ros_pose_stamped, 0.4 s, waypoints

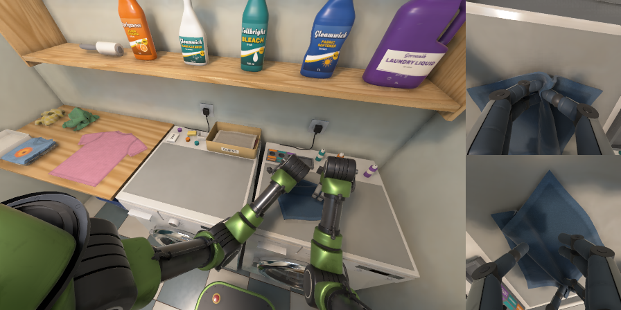R 581 -230 74, 0 -1 -100, -95 32 0, 46, tips 0 -32 146, 12 31 147, -12 31 147. L 586 -81 35, 0 -1 -100, 100 4 0, 0, tips 0 6 141, 12 -9 144, -12 -9 144. Base. Camera 111 20 706, 66 19 -73, 27 -96 0
right_pose: {position: {x: 0.5806, y: -0.2297, z: 0.0736}, orientation: {x: 0.582, y: -0.813, z: 0.003, w: 0.002}}
right_gripper: {position: 0.0462}
right_thumb: {thumb_x: 0.0000, thumb_y: -0.0321, thumb_z: 0.1456}
right_index: {index_x: 0.0115, index_y: 0.0311, index_z: 0.1467}
right_middle: {middle_x: -0.0115, middle_y: 0.0313, middle_z: 0.1468}
left_pose: {position: {x: 0.5857, y: -0.0812, z: 0.0348}, orientation: {x: 0.694, y: 0.720, z: -0.001, w: 0.004}}
left_gripper: {position: 0.0000}
left_thumb: {thumb_x: 0.0000, thumb_y: 0.0062, thumb_z: 0.1409}
left_index: {index_x: 0.0115, index_y: -0.0088, index_z: 0.1437}
left_middle: {middle_x: -0.0115, middle_y: -0.0087, middle_z: 0.1439}
base: {forward: 0.0000, left: 0.0000, turn_left: 0.000}

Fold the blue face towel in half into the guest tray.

right_pose: {position: {x: 0.5838, y: -0.1857, z: 0.0731}, orientation: {x: 0.620, y: -0.784, z: 0.000, w: 0.000}}
right_gripper: {position: 0.0459}
right_thumb: {thumb_x: 0.0000, thumb_y: -0.0326, thumb_z: 0.1455}
right_index: {index_x: 0.0115, index_y: 0.0316, index_z: 0.1467}
right_middle: {middle_x: -0.0115, middle_y: 0.0318, middle_z: 0.1467}
left_pose: {position: {x: 0.5839, y: -0.0256, z: 0.0358}, orientation: {x: 0.693, y: 0.721, z: 0.001, w: 0.001}}
left_thumb: {thumb_x: 0.0000, thumb_y: -0.0157, thumb_z: 0.1270}
left_index: {index_x: 0.0115, index_y: 0.0101, index_z: 0.1339}
left_middle: {middle_x: -0.0115, middle_y: 0.0109, middle_z: 0.1340}
